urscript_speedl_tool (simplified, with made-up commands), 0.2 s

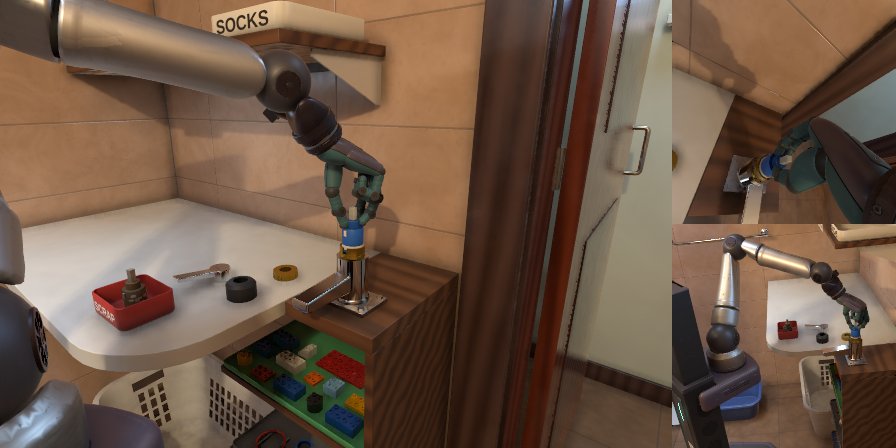R 26 179 621, 3 100 1, 86 -3 51, 14, tips 14 29 124, 23 58 125, 6 60 125, -10 43 56, -22 42 51. Base. Camera 327, 0 29 96, 100 1 0

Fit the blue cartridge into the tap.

speedl(in_tool([0.002, -0.005, 0.042, 0.00, 0.00, 0.00]), a=5)
rq_move(253)
set_thumb([0.000, 0.000, 0.000])
set_index([0.000, 0.000, 0.000])
set_middle([0.000, 0.000, 0.000])
set_ring([0.000, 0.000, 0.000])
set_little([0.000, 0.000, 0.000])
set_base([0.000, 0.000, 0.00])
